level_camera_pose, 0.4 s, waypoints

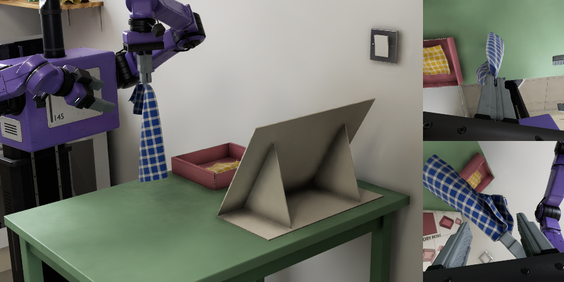R -285 379 1703, 59 42 69, -41 -58 70, 69. L -181 347 1759, 0 100 0, -93 0 -37, 2. Base. Camera 685, -1 28 96, 100 3 0
R429595676559542569459442570069 L455587690500600500407500463002 B500500500

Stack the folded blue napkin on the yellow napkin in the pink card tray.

R437600686559541570460440569066 L455587690500600500404500474000
